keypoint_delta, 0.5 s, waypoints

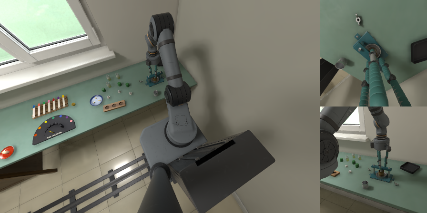R -50 711 660, 0 100 -1, -44 1 90, 36. Base. Camera 800, 0 90 44, 100 0 0

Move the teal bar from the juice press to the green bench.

R500474501496501508504501492 B500500500
